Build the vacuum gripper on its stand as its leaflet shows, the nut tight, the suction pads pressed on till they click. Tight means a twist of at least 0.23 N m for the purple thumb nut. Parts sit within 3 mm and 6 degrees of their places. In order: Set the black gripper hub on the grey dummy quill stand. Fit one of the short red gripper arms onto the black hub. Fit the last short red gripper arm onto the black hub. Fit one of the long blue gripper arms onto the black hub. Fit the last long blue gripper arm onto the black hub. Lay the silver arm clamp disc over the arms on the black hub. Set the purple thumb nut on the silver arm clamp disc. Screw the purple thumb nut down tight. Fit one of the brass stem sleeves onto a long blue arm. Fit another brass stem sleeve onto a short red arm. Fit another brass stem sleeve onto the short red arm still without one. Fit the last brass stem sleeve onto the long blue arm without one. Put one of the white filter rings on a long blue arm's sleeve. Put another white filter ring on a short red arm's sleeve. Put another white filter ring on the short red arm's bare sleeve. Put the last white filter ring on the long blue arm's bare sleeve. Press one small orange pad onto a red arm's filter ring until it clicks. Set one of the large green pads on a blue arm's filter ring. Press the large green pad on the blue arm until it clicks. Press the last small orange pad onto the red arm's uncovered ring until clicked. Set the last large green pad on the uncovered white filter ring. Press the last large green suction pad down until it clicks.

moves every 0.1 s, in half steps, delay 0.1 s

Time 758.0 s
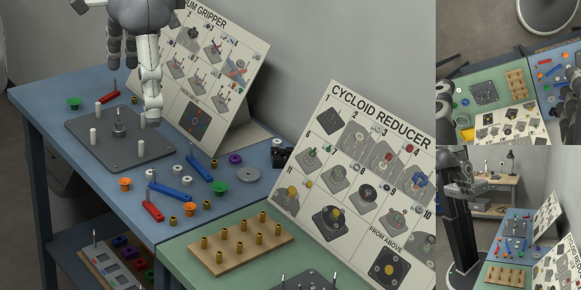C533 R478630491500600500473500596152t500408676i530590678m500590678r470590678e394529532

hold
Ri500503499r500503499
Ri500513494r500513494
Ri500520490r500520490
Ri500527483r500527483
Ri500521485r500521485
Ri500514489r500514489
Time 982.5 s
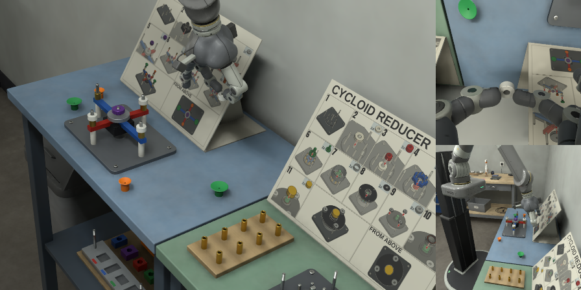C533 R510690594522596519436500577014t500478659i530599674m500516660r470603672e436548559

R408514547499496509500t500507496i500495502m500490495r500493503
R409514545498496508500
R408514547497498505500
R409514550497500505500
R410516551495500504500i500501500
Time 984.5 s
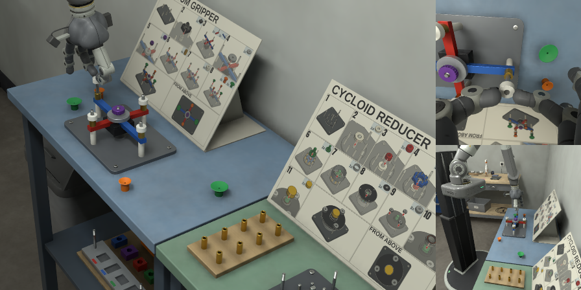C533 R436707636513599507441502580014t500478659i530594677m500516661r470594677e402546607

R500502500
hold
R499502502
R499504502
R500506500
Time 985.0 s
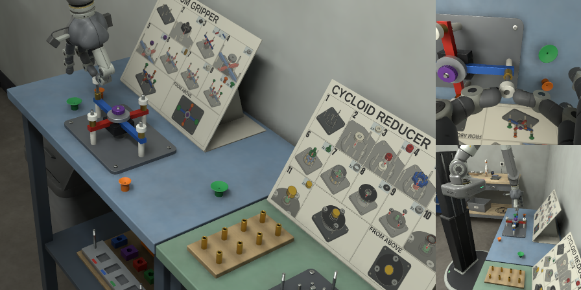C533 R436707637513599507441502580014t500478659i530595677m500516661r470594677e403546607

R500508500
R500510500
R500510500
R500510500
R500510500
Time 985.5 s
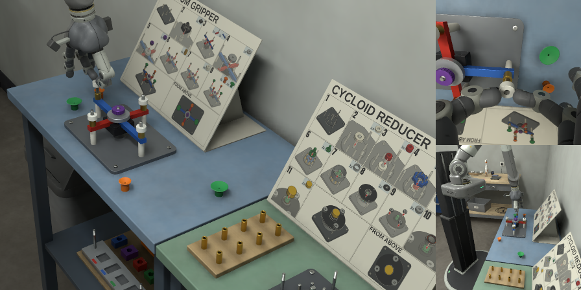C533 R436710637513599507441502580014t500478659i530595677m500516661r470594677e404548609

R500510500
R500510500
R500510500
R500510500
R500510500
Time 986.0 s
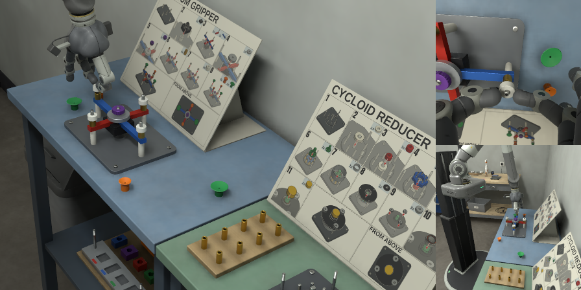C533 R436713637513599507441502580014t500478659i530595677m500516661r470594677e405550611

R500508500
R501506498
hold
R500500500
Rr500501499
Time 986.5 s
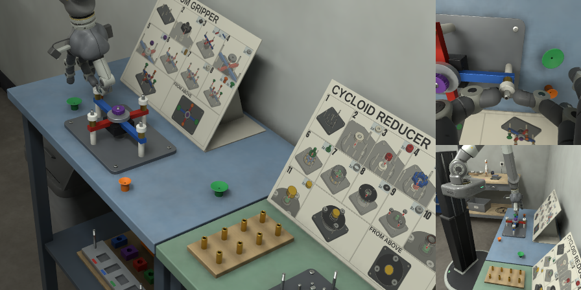C533 R436714637513599507441502580014t500478659i530595677m500516661r470594677e406552612

Rt500505497m500492496
Rt500502499m500497499r500501500
R500498500t500499500m500501500r500500501
Rt500498500m500502500r500499501
R500498500t500496500m500504500
R500482500t500493500i500509496m500509500r500508496
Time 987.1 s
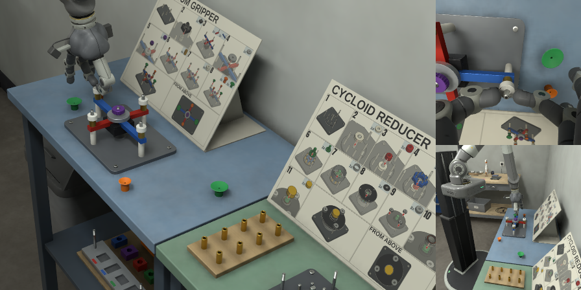C533 R436714637513599507441502580015t500478659i530595677m500517661r470594677e406551612

R500464504502502501500t500493500i500517491m500510500r500516491
R495460527500504504500t500495499i500521487r500517490
R494472552499506509500i500517488r500516490
R492496577497510512500i500513490r500516489
R491520588498512515500i500508493r500512491
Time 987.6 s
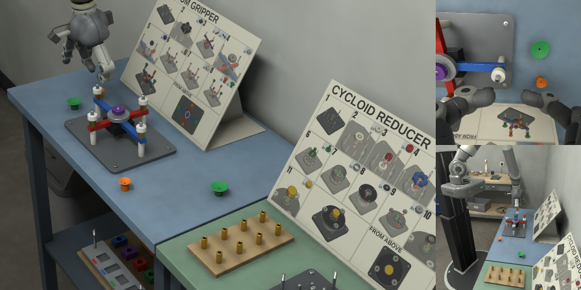C533 R435707643510599507443500582033t500470658i530615665m500527661r470612667e404547608

R489544583498512515500i500505496m500500499
R492560570500510512500i500502498
R495564551502506508500i500504496r500502498
R496560530501504505500
R499546513i500504496
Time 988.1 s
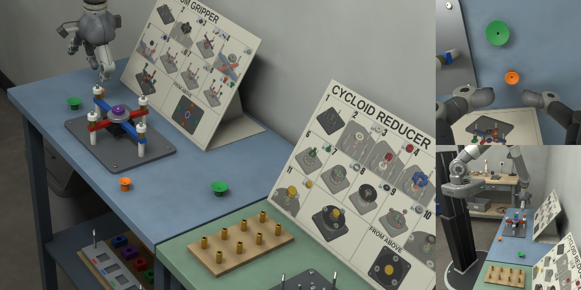C533 R433719663499600504451496587034t500470658i530622660m500528660r470624658e411562620

R500530504i500503497
R500516500
hold
Ri500503497
hold
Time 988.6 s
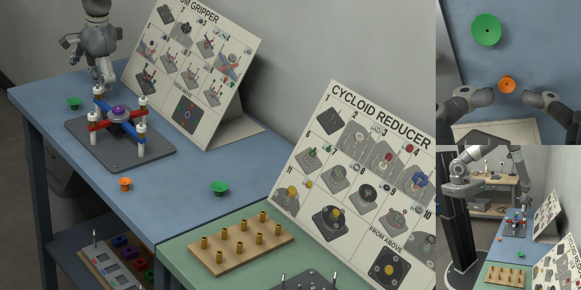C533 R432727665498600504452495588034t500470658i530621661m500528660r470625657e413569623

R498500499
R498512499i500503497
R500528500
R500538500i500503497
R500536500502502501500i500503497
